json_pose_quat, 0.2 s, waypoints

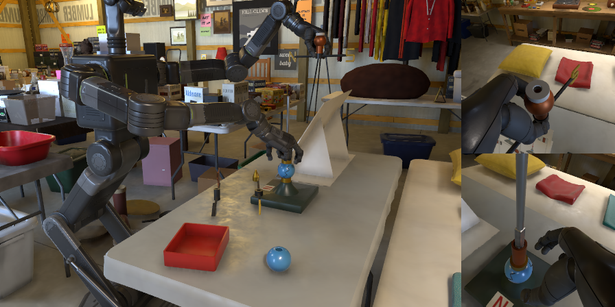R 606 30 159, -5 45 -89, 99 11 0, 70, tips 15 4 124, 23 89 125, 6 89 125, -10 40 66, -22 39 59. L 673 262 486, 27 -45 -85, -86 -51 0, 21, tips 15 -28 124, 23 -63 125, 7 -65 125, -10 -43 56, -22 -42 51. Base. Camera 870 -1120 510, -35 90 -27, 93 36 -1
{"right": {"position": [0.606, 0.030, 0.159], "rotation": [0.174, -0.649, -0.724, -0.155], "gripper": 0.070, "thumb": [0.015, 0.004, 0.124], "index": [0.023, 0.089, 0.125], "middle": [0.006, 0.089, 0.125], "ring": [-0.010, 0.040, 0.066], "little": [-0.022, 0.039, 0.059]}, "left": {"position": [0.673, 0.262, 0.486], "rotation": [0.135, 0.836, -0.475, 0.240], "gripper": 0.021, "thumb": [0.015, -0.028, 0.124], "index": [0.023, -0.063, 0.125], "middle": [0.007, -0.065, 0.125], "ring": [-0.010, -0.043, 0.056], "little": [-0.022, -0.042, 0.051]}, "base": [0.000, 0.000, 0.000]}

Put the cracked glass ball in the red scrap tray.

{"right": {"position": [0.611, 0.049, 0.138], "rotation": [0.172, -0.656, -0.718, -0.159], "thumb": [0.014, 0.004, 0.124]}, "left": {"position": [0.672, 0.262, 0.487], "gripper": 0.006, "thumb": [0.017, -0.049, 0.117], "index": [0.022, -0.054, 0.122], "middle": [0.006, -0.054, 0.121], "ring": [-0.011, -0.043, 0.056]}}
